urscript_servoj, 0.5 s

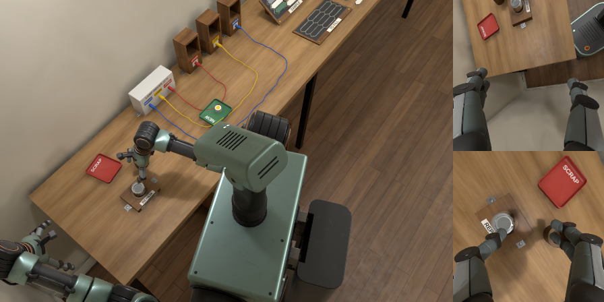R joints 11 11 97 18 -86 53, 558 -266 102, 36 13 -92, 61 -78 13, 72, tips 0 -45 145, 12 44 147, -12 44 147. L joints 43 -5 74 24 -112 -26, 615 99 252, 3 -43 -90, -77 57 -30, 126, tips 0 75 145, 12 -74 147, -12 -74 147. Torso joints 867. Base. Camera -25 295 1368, 19 -49 -85, -96 -28 -5
servoj([0.1940, 0.1855, 1.6851, 0.3101, -1.4976, 0.9194]) # right
rq_move(109) # right
set_thumb([0.000, -0.045, 0.145]) # right
set_index([0.012, 0.044, 0.147]) # right
set_middle([-0.012, 0.044, 0.147]) # right
servoj([0.7589, -0.0857, 1.2940, 0.4158, -1.9608, -0.4577]) # left
rq_move(0) # left
set_thumb([0.000, 0.075, 0.145]) # left
set_index([0.012, -0.074, 0.147]) # left
set_middle([-0.012, -0.074, 0.147]) # left
set_torso([0.867])
set_base([0.000, 0.000, 0.0000])

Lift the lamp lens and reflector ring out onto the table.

servoj([-0.0013, 0.1171, 1.8375, 0.3041, -1.2511, 1.1800]) # right
rq_move(108) # right
set_thumb([0.000, -0.046, 0.145]) # right
set_middle([-0.012, 0.045, 0.147]) # right
servoj([0.7599, -0.0860, 1.2914, 0.4150, -1.9593, -0.4582]) # left
